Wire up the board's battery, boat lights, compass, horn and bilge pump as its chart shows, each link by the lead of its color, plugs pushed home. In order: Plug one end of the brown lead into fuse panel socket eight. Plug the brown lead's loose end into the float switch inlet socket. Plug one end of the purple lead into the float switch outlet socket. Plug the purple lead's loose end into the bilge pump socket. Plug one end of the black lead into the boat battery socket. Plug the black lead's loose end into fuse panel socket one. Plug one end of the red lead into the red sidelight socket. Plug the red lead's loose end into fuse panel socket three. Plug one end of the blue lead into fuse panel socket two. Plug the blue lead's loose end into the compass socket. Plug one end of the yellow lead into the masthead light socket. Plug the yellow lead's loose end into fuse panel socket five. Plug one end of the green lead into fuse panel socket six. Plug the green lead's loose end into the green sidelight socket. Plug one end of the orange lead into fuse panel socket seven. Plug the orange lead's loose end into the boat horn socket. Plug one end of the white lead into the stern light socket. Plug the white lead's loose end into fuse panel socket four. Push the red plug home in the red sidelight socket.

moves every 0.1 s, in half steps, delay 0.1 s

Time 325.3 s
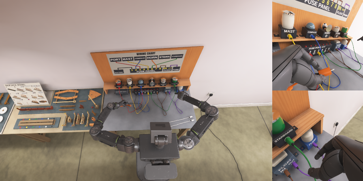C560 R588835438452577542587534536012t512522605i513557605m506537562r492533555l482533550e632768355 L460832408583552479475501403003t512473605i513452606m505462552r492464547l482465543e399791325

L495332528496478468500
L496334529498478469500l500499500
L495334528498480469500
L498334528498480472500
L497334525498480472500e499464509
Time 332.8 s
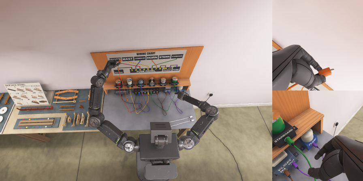C560 R588835438452577542587534536012t512522605i513557605m506537562r492533555l482533550e632768355 L459685423596491527527500404004t511473605i513452606m505462552r492464547l482464543e413746340

hold
hold
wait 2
B500495500
B500487500
B500477500
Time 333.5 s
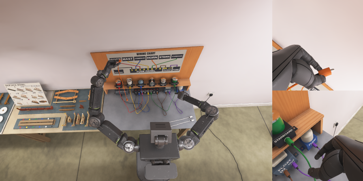C560 R589835438452577542587534536012t512522605i513557605m506537562r492533555l482533550e632768355 L459686423596491527527500404004t511473605i513452606m505462552r492464547l482464543e413746340

B500467500
B500458499
B500451499
B500445499
B500439500
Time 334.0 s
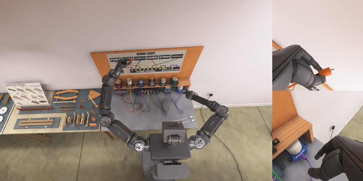C560 R610835439452577542587534536012t512522605i513557605m506537562r492533555l482533550e651768355 L481685424596491527527500404004t511473605i513452606m505462552r492464547l482464543e432746340

B500435500
B500432500
B500431499
B500431499
B500433499
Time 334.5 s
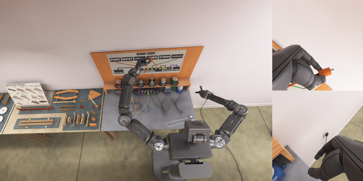C560 R645835439452577542587534536012t512522605i513557605m506537562r492533555l482533550e685768355 L516685425596491527527500404004t511473605i513452606m505462552r492464547l482464543e466746341

B500436500
B500441500
B501447499
B501454499
B500461500
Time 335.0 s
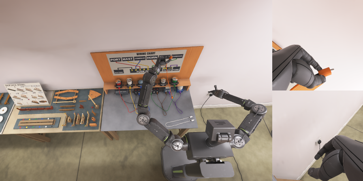C560 R678835440452577542587535536012t512522605i513557605m506537562r492533555l482533550e718768356 L549685426596492527527500404004t511473605i513452606m505462552r492464547l482464543e499746342

B500470500
B500480500
B500490500
hold
hold
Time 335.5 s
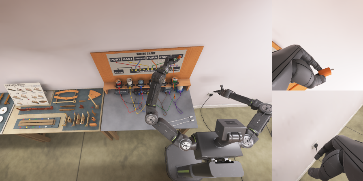C560 R689835440452577542587535536012t512522605i513557605m506537562r492533555l482533550e732768356 L560685426596492527527500404004t511473605i513452606m505462552r492464547l482464543e513746342

hold
hold
hold
hold
hold
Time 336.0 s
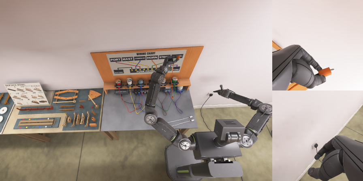C560 R689835440452577542587534536012t512522605i513557605m506537562r492533555l482533550e732768356 L560685426596491527527500404004t511473605i513452606m505462552r492464547l482464543e513746342

hold
hold
hold
hold
hold
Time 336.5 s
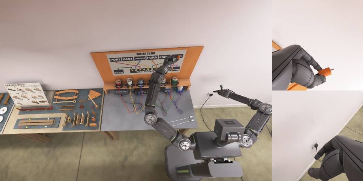C560 R688835440452577542587534536012t512522605i513557605m506537562r492533555l482533550e732768356 L559685426596491527527500404004t511473605i513452606m505462552r492464547l482464543e513746342

hold
hold
hold
hold
hold
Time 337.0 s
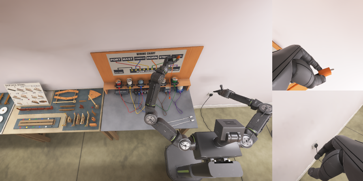C560 R689835440452577542587534536012t512522605i513557605m506537562r492533555l482533550e732768356 L559685426596491527527500404004t511473605i513452606m505462552r492464547l482464543e513746342

hold
hold
hold
hold
hold
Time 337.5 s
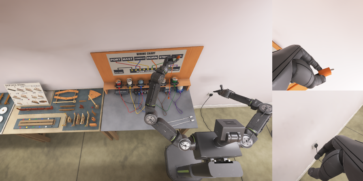C560 R689835440452577542587534536012t512522605i513557605m506537562r492533555l482533550e732768356 L559685426596491527527500404004t511473605i513452606m505462552r492464547l482464543e513746342

hold
hold
hold
hold
hold
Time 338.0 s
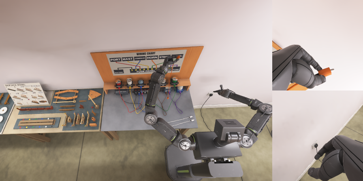C560 R689835440452577542587534536012t512522605i513557605m506537562r492533555l482533550e732768356 L559685426596491527527500404004t511473605i513452606m505462552r492464547l482464543e513746342

hold
hold
hold
hold
hold
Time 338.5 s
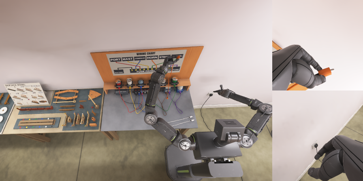C560 R689835440452577542587534536012t512522605i513557605m506537562r492533555l482533550e732768356 L559685426596491527527500404004t511473605i513452606m505462552r492464547l482464543e513746342

hold
hold
hold
hold
hold
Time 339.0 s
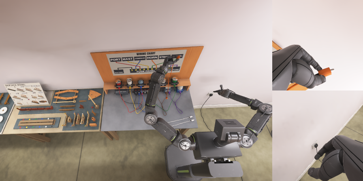C560 R689835440452577542587534536012t512522605i513557605m506537562r492533555l482533550e732768356 L559685426596491527527500404004t511473605i513452606m505462552r492464547l482464543e513746342

hold
hold
hold
hold
hold
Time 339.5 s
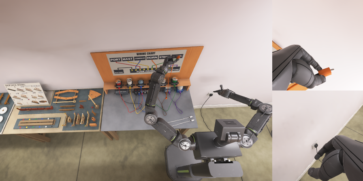C560 R689835440452577542587534536012t512522605i513557605m506537562r492533555l482533550e732768356 L559685426596491527527500404004t511473605i513452606m505462552r492464547l482464543e513746342

hold
hold
hold
hold
hold
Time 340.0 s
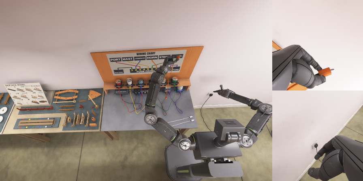C560 R689835440452577542587534536012t512522605i513557605m506537562r492533555l482533550e732768356 L559685426596491527527500404004t511473605i513452606m505462552r492464547l482464543e513746342

hold
hold
hold
hold
hold
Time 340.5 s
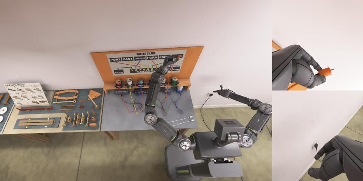C560 R689835440452577542587534536012t512522605i513557605m506537562r492533555l482533550e732768356 L559685426596491527527500404004t511473605i513452606m505462552r492464547l482464543e513746342

hold
hold
hold
Lt503488497
hold
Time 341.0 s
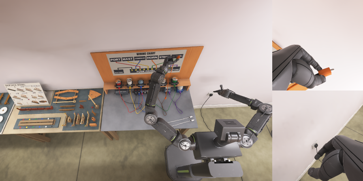C560 R689835440452577542587534536012t512522605i513557605m506537562r492533555l482533550e732768356 L559685426596491527527500404004t511473605i513452606m505462552r492464547l482464543e513746342

hold
hold
hold
L494500491499498502500
L485504482499496502500
L474510472498492506500
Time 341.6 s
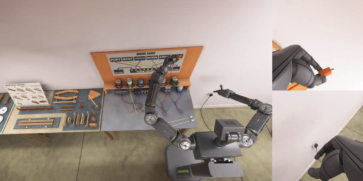C560 R689835440452577542587534536012t512522605i513557605m506537562r492533555l482533550e732768356 L559685426596492527527500404004t512474605i513453606m505462552r492464547l482464543e513746342

L462520461497488508500
L449532451496484509500
L438548442495482511500t501487496
L429566435495480514500t501485496i503516494
L423586429494478515500t501482494i503518492
